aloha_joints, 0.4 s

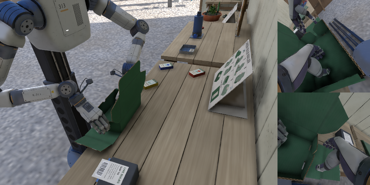R joints -27 35 -21 130 -7 -62 55, 328 -212 78, 2 10 -99, 98 -17 0, 80, tips 15 -1 124, 21 95 126, 4 94 125, -13 95 122, -27 92 108. L joints 46 32 -99 101 53 -33 -13, 331 -6 17, 1 0 -100, -3 100 0, 51, tips 15 -15 124, 21 -84 125, 4 -78 125, -13 -80 121, -27 -82 109. Torso joints 828. Base. Camera 793 -682 688, -38 72 -58, 91 41 -7
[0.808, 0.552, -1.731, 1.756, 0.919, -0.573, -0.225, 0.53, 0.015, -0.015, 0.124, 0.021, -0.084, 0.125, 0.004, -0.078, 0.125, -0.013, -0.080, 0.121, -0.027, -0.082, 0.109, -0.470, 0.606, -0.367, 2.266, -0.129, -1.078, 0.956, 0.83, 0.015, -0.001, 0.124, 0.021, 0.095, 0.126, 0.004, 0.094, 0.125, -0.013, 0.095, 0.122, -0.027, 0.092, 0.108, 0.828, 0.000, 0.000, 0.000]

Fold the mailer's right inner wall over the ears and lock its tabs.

[0.799, 0.548, -1.743, 1.725, 0.922, -0.561, -0.242, 0.37, 0.015, -0.020, 0.123, 0.021, -0.078, 0.125, 0.004, -0.077, 0.125, -0.013, -0.080, 0.121, -0.027, -0.082, 0.109, -0.396, 0.504, -0.467, 2.202, -0.216, -1.116, 0.941, 0.83, 0.015, 0.000, 0.124, 0.021, 0.095, 0.125, 0.004, 0.095, 0.125, -0.013, 0.095, 0.122, -0.027, 0.096, 0.107, 0.827, 0.000, 0.000, 0.000]
